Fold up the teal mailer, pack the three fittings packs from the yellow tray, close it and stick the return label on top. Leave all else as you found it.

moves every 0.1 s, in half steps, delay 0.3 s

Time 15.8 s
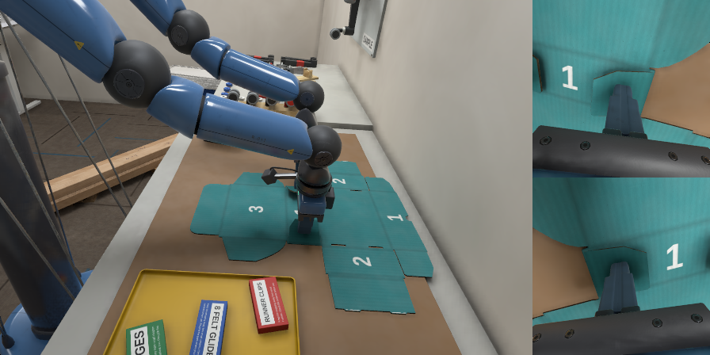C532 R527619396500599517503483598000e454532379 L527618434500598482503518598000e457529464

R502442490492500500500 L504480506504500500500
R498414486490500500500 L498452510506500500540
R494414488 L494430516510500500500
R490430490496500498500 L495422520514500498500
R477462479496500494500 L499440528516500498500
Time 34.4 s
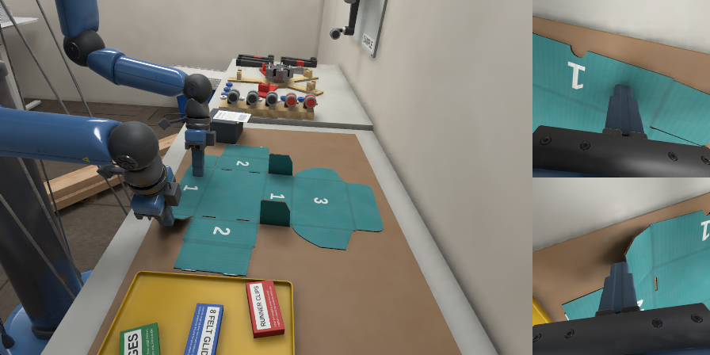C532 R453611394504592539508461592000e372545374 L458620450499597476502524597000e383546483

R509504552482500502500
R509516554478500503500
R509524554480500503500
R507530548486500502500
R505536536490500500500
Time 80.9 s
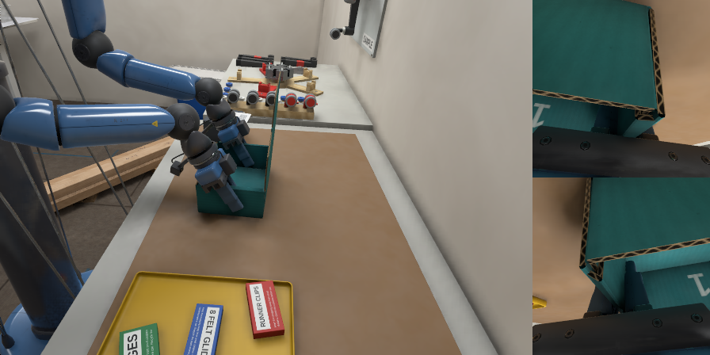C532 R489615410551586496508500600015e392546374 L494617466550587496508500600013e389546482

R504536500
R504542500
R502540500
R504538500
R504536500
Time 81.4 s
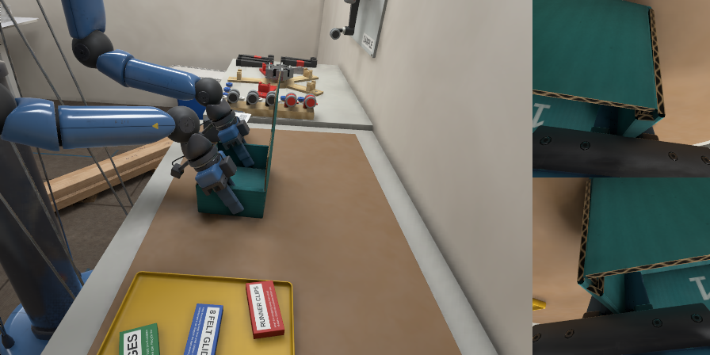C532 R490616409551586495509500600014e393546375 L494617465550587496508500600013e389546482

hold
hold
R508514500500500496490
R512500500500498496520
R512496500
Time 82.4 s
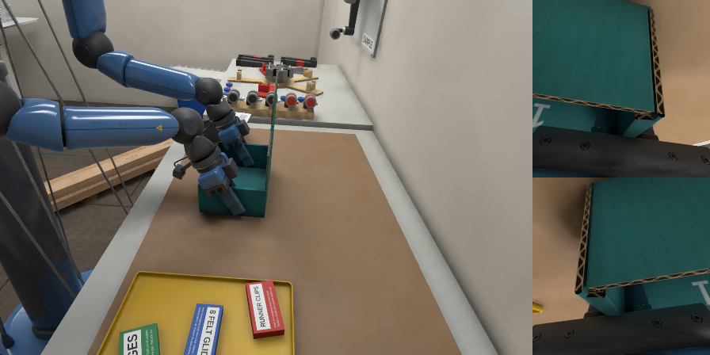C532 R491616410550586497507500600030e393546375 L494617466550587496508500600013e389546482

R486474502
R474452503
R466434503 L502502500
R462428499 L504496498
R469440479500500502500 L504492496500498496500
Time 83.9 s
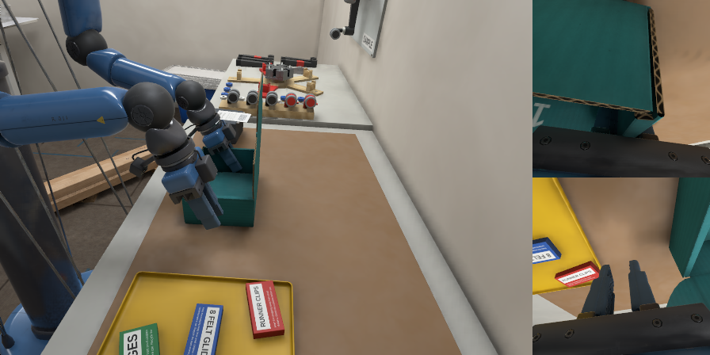C532 R481597365538592499504499600001e378545374 L484616453551586499503500600013e383546485

R501548472
R500558490
R500560498
R500556500500500500500 L498498500
R500548500 L494492500
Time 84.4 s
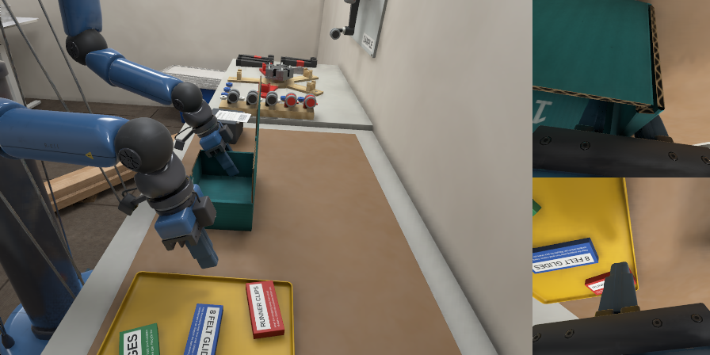C532 R481607354535594499504500600000e383546375 L484616453551586499502500600034e383546485

R500532502 L484472500
R500518508 L472450501
R499506520 L464432501
R499500530 L460426505
R499498536 L468430517
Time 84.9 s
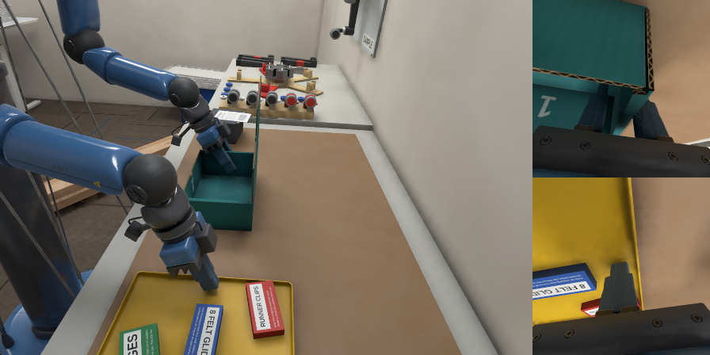C532 R481619355535594499504500600000e385546374 L479608453551586498502501600034e379545487

R501500540 L481436534
R503500540 L497442554
R503500538 L504444568
R501500528 L506446572
R500496516 L506450566
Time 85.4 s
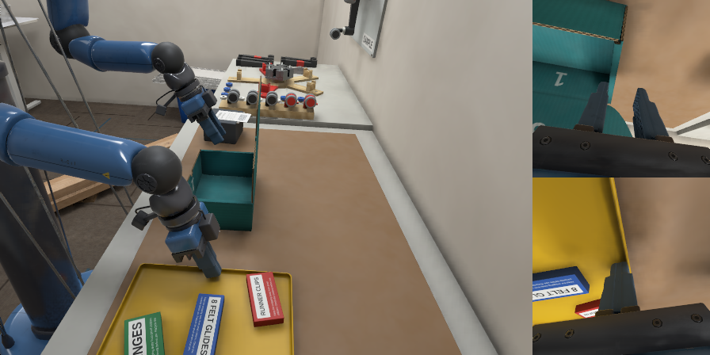C532 R481619365535594498504500600000e383546374 L474590462551586498502501600034e369543490

R500478504 L505464546
R500454494500500500540 L501480526502500500500
R500434490500498502540 L502492512
R498426490500496502540
R492446484494482504540 L500500500
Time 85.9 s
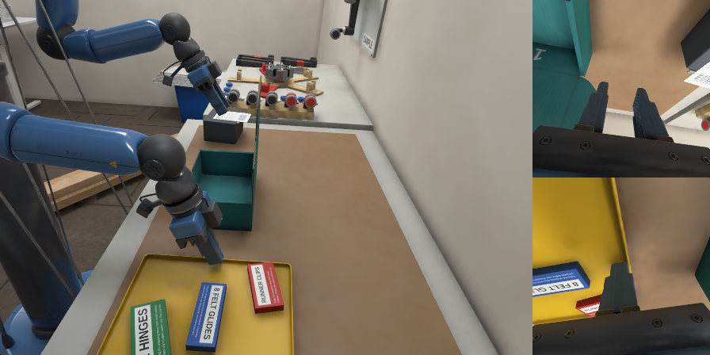C532 R482613367535594498504500600000e382546374 L475580475551586498502501600034e366542484

R485474474488464508540
R479490459482442512540
R473498449478426515540
R469500445478416515535
R469498443480412515500
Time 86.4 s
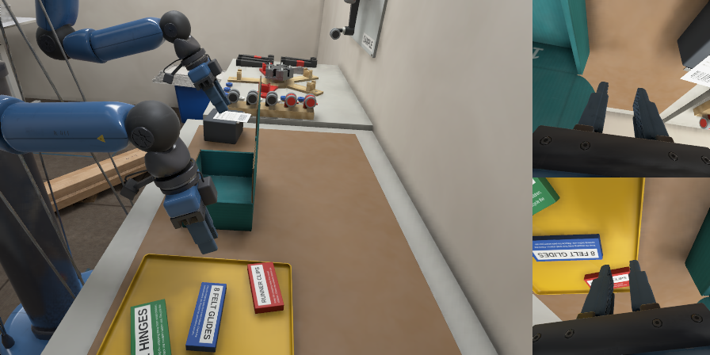C532 R478601360528596499470510595045e382546375 L475580475551586499502500600034e366542484

R469498443482412518500
R467498443484412518500
R467498443488412516500
R469498443490412516500
R469498445492414516500
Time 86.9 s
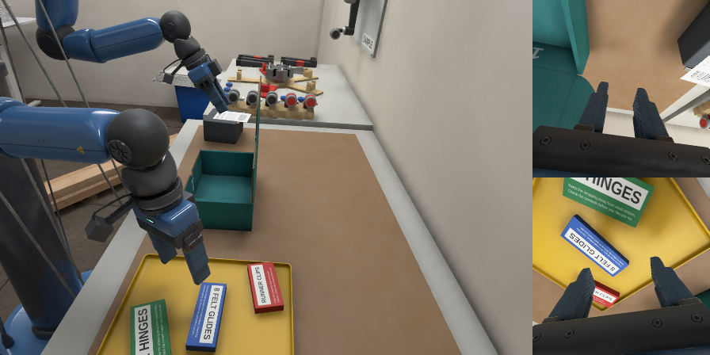C532 R470601346515599500412513547073e387546374 L475580475551586499502500600034e366542484

R471498449494420514500
R479498463498440510500
R487498478500462508500
R494498490498482504500
hold
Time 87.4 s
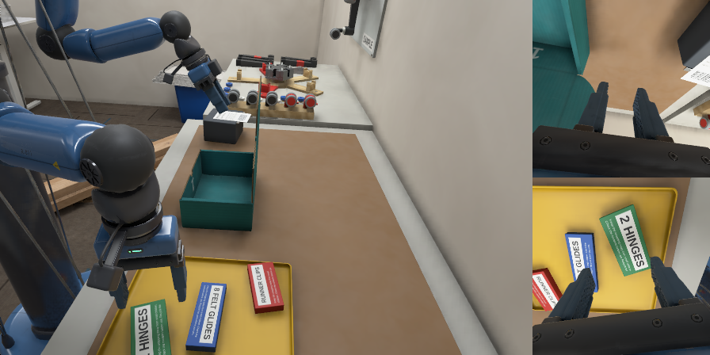C532 R462601332502600501403502475073e392546372 L475580475551586499502500600034e366542484

R500500500500498500500
hold
hold
hold
hold
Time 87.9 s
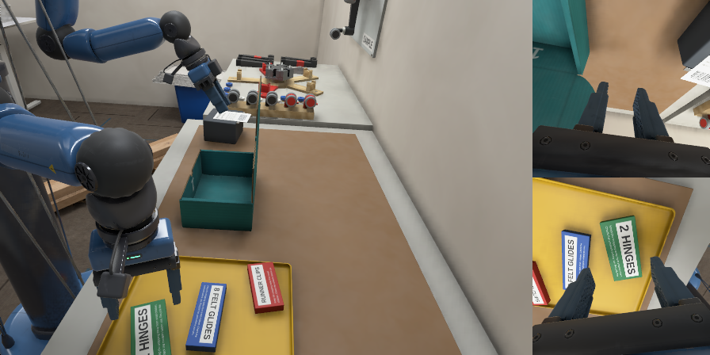C532 R461601330500600500406500466073e393546371 L475580475551586499502500600034e366542484

R498498500
R496498500
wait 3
R500510500
R500522502
R498540502
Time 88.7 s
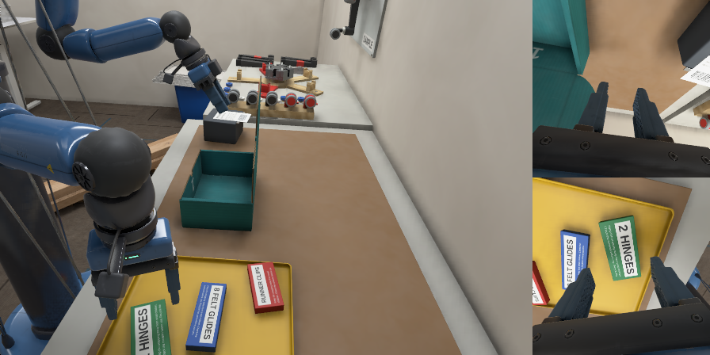C532 R461600330500600500406500466073e393546372 L475580475551586499502500600034e366542484

R498554502
R498562502
R498560504
R500544502
R500526502
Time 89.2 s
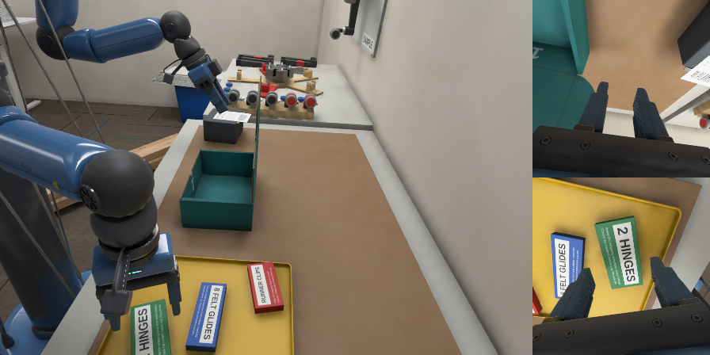C532 R461611331500600500406500466073e393546372 L475580475551586499502500600034e366542484

R500512500
hold
hold
R498498500500500500496
hold
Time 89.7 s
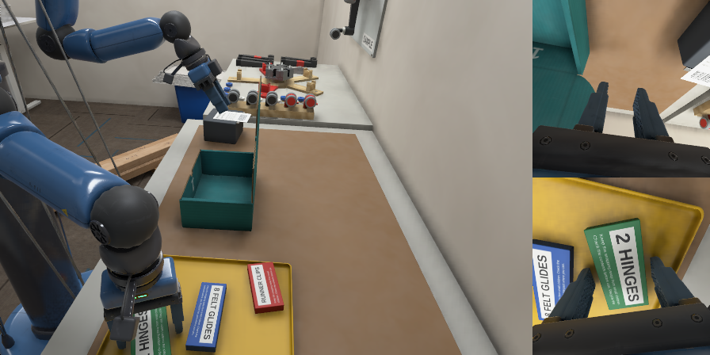C532 R461619331500600500406500466073e393546371 L475580475551586499502500600034e366542484

R500500500
R500500500500500500496
R500500500500500500496
R500500500500500500496
R500500500500500500496
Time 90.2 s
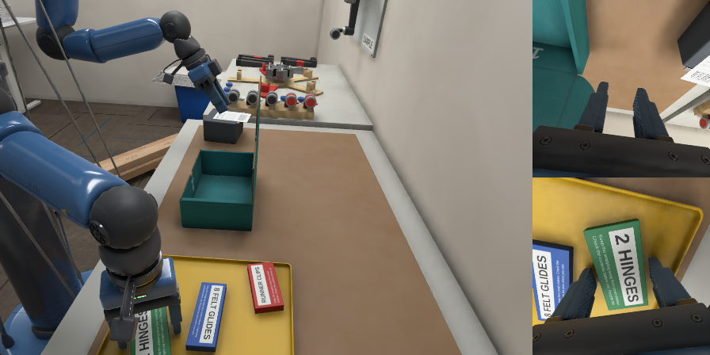C532 R460619331500600500406500466067e393546371 L475580475551586499502500600034e366542484

R500498500500500500496
R500498500500500500496
R500500502500500500496
R500500502500500500496
R500500500500500500496
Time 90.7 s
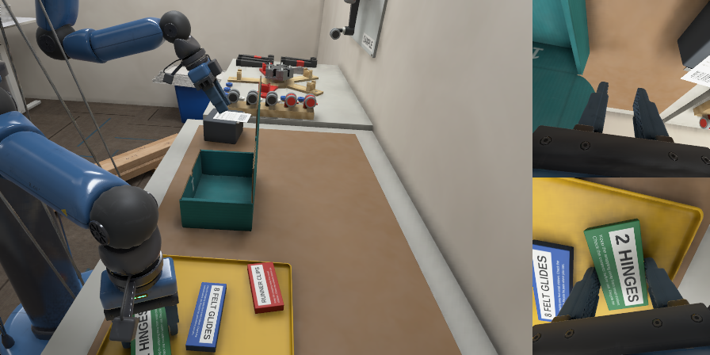C532 R460619331500600500406500466057e393546371 L475580475551586499502500600034e366542484

hold
R500500500500500500496
R500496500
R500476500
R500454500
R500444500
R500446500
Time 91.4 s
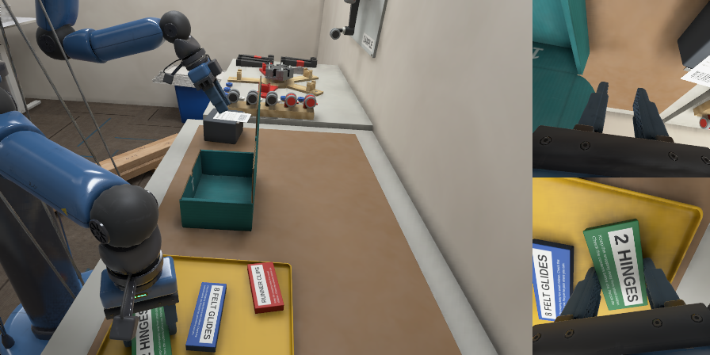C532 R461616331500600500406500466054e393546372 L475580475551586499502500600034e366542484

R500466500
hold
hold
hold
R504476508
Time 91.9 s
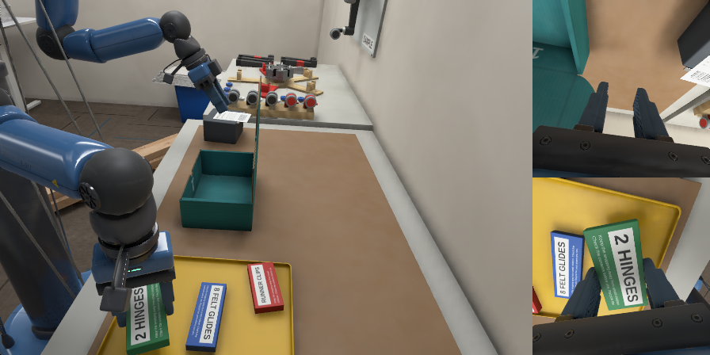C532 R460607331500600500406500466054e392546372 L475580475551586499502500600034e366542484

R509454520500502500500
R517448540500508500500
R525454559500514500500
R536472583500526500500
R547490605502536500500
R547500625502536500500
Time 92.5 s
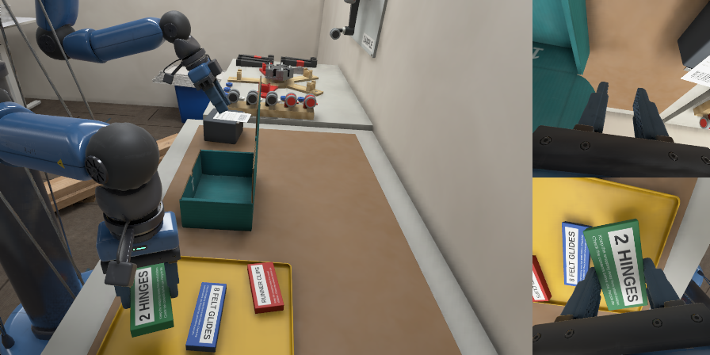C532 R463598338500600500404500470054e392546372 L475580475551586499502500600034e366542484

R540502641502532500500
R528500645502520500500
R516498642502510500500
R508500638
R507500636
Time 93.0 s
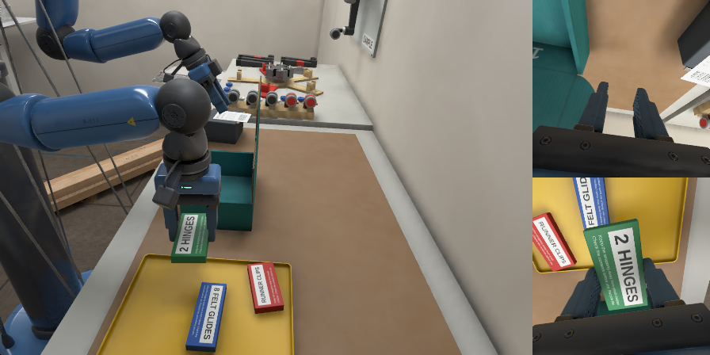C532 R475596370500600499400500499054e396546373 L475580475551586499502500600034e366542484

R507500634
R505502632
R505506616
R504512594
R502528560
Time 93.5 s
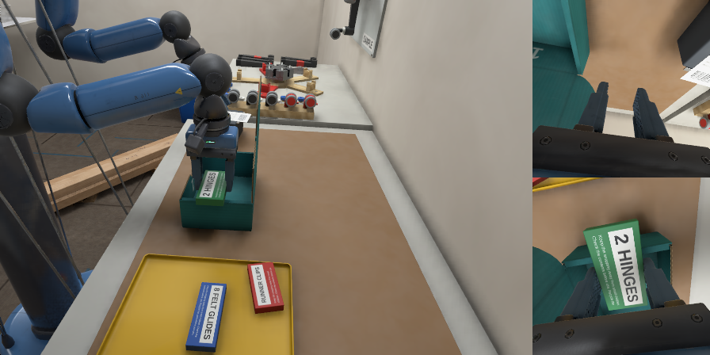C532 R477596407500600499400500502054e404545380 L475580475551586499502500600034e366542484

R501544528
R502556508
R500562500
R500564498
R500558498
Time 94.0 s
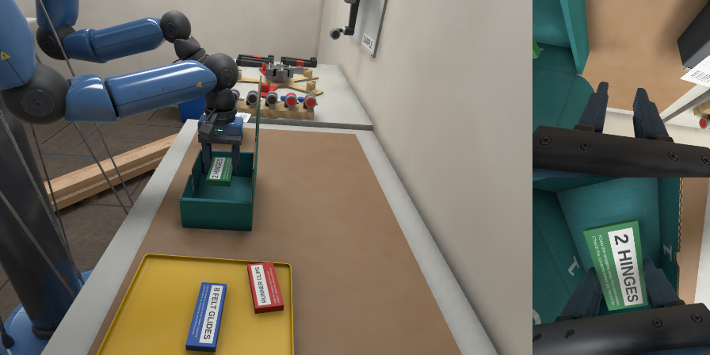C532 R478604426499600500400499502054e409543385 L475580475551586499502500600034e366542484

R500542500
R500526500500500498516
R500510500
hold
hold
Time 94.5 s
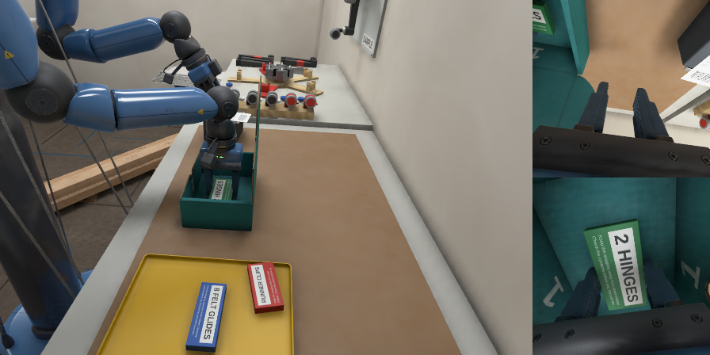C532 R478619425500600500400500502054e411543386 L475580475551586499502500600034e366542484

hold
hold
hold
R500488500
R500470500
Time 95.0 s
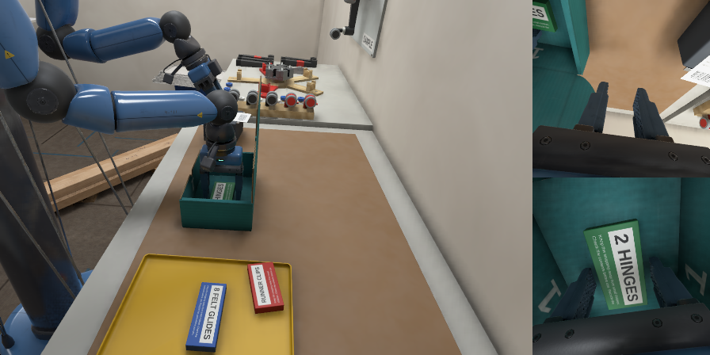C532 R478619425500600500400500502070e410543385 L475580475551586499502500600034e366542484

R498444500
R498424498
R498420492
R499430478
R499454446500498502500
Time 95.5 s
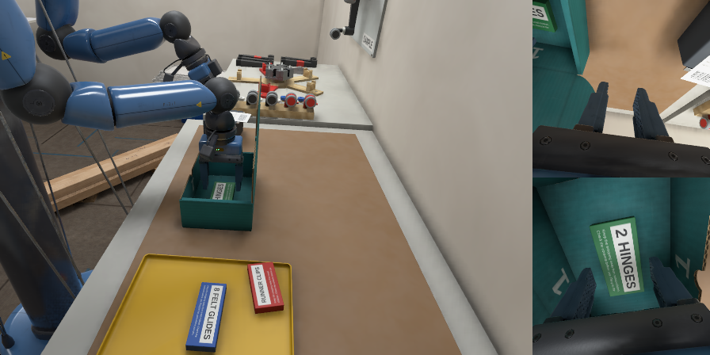C532 R478606425500600500400500502070e409544384 L475580475551586499502500600034e366542484

R498476412500494502500
R495490386500494500500
R493496372498494500500
R493498366498494500500
R495498366498494500500
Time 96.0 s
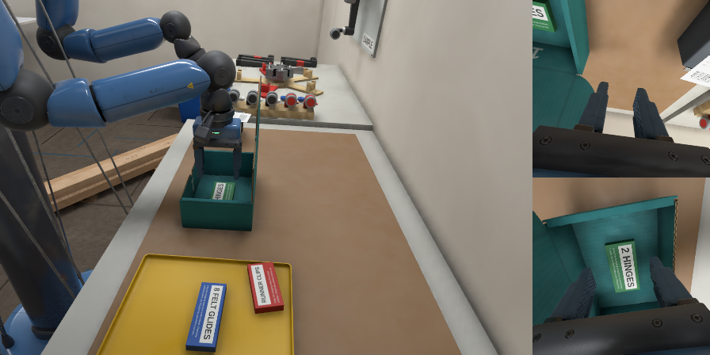C532 R477597407500600501400500499070e403545378 L475580475551586499502500600034e366542484

R503500368498492500500
R515502372498492500500
R549506391498492500500
R582512414498490500500
R606514443498488500500
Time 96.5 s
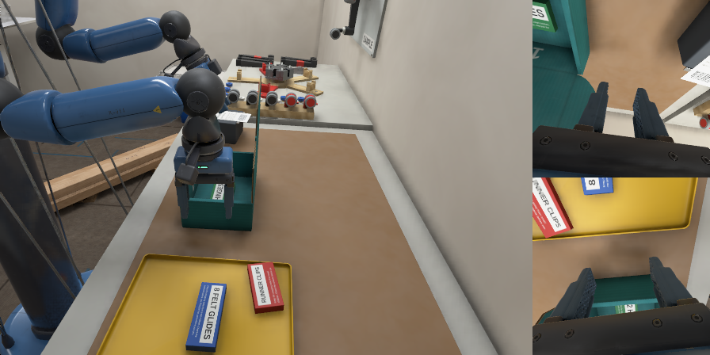C532 R477596371500600501400500492070e398546373 L475580475551586499502500600034e366542484

R611514465498490500497
R589510478498494500500
R556506487498496498500
R526502497
hold
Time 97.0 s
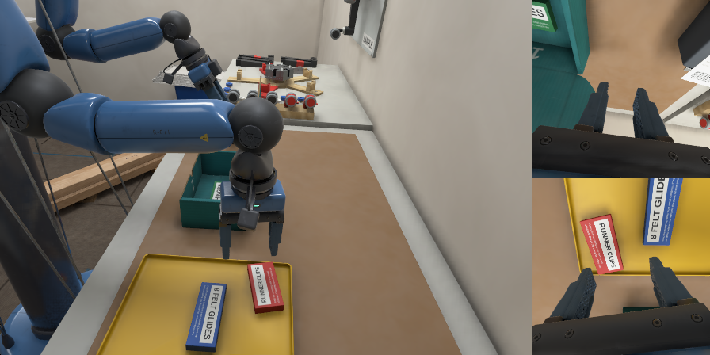C532 R503600356499600500401499483067e423540368 L475580475551586499502500600034e366542484

R500500500
hold
R502500500
hold
hold
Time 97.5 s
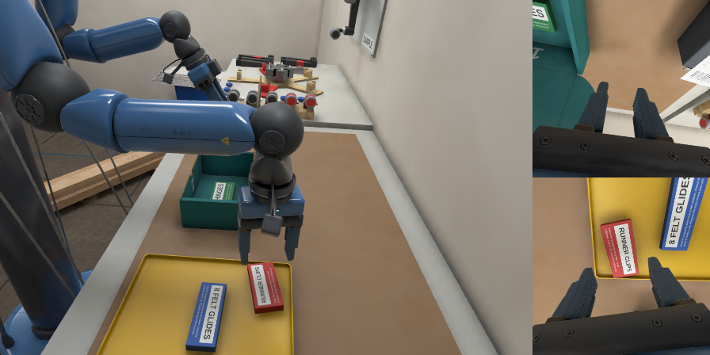C532 R505600356500600500402500483067e426539368 L475580475551586499502500600034e366542484

hold
R498508500
R498522502
R498540502500502500500
R496556502
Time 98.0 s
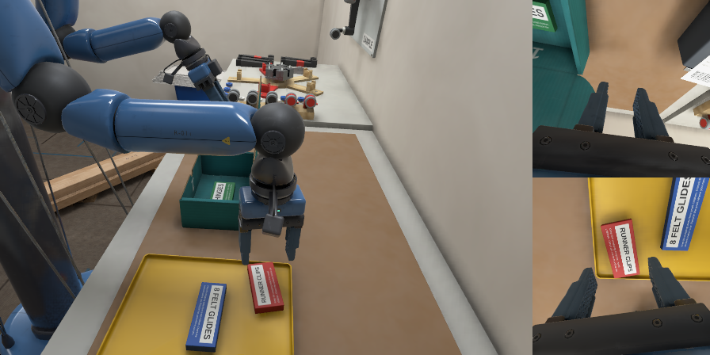C532 R505601356500600500402500483067e426539368 L475580475551586499502500600034e366542484

R496562502500504500500
R496558502
R496544502
R498526502500502500500
R500512500
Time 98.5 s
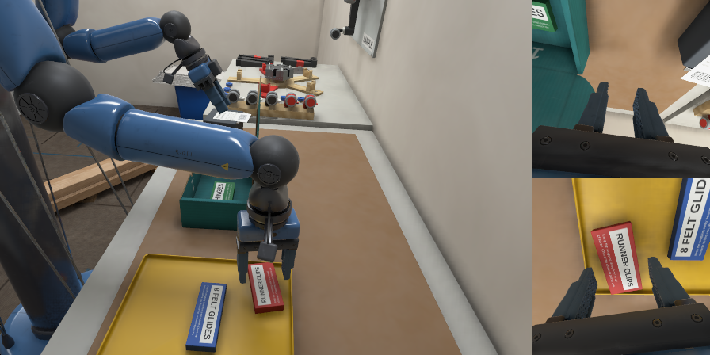C532 R504617357500600500401499485067e427538368 L475580475551586499502500600034e366542484

hold
hold
R500498500500500500496
hold
hold
hold
